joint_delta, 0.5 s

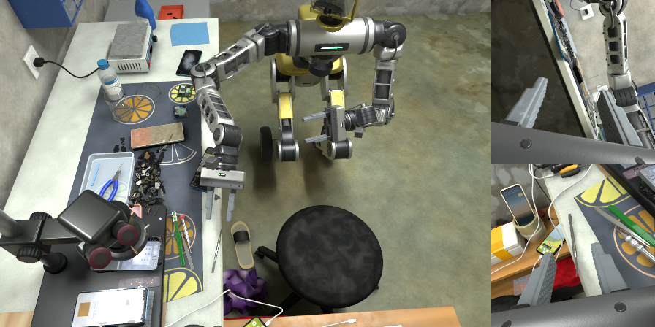R joints 91 50 -83 67 -124 49 38, 706 -403 61, 82 -16 -55, -19 -98 0, 42. L joints 23 4 -32 114 -113 51 22, 406 -120 35, 23 -97 1, -55 -12 83, 60. Torso joints 126. Camera 1119 -350 858, -59 3 -81, 6 100 -1

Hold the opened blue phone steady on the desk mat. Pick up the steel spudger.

R491372514257571431363500 L545431382366437364703488
